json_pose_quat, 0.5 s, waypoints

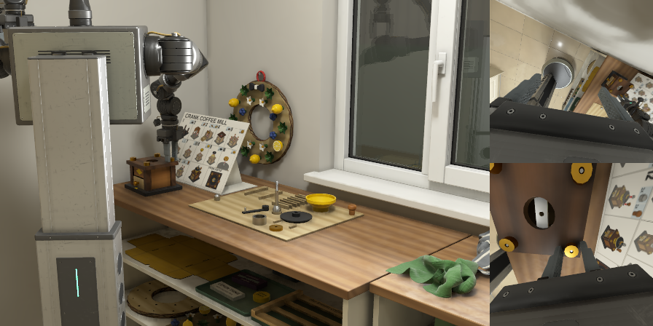R 639 -176 130, 0 0 -100, 84 -55 0, 33. L 409 307 563, -1 0 -100, 79 -61 -1, 110. Base. Camera -1752 -444 666, 97 -1 -23, -1 -100 -1
{"right": {"position": [0.639, -0.176, 0.130], "rotation": [0.001, 0.880, 0.475, 0.000], "gripper": 0.033}, "left": {"position": [0.409, 0.307, 0.563], "rotation": [0.004, -0.898, -0.439, 0.004], "gripper": 0.110}, "base": [0.000, 0.000, 0.000]}

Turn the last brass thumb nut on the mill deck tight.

{"right": {"position": [0.640, -0.176, 0.130], "rotation": [0.001, 0.853, 0.522, 0.000], "gripper": 0.016}}
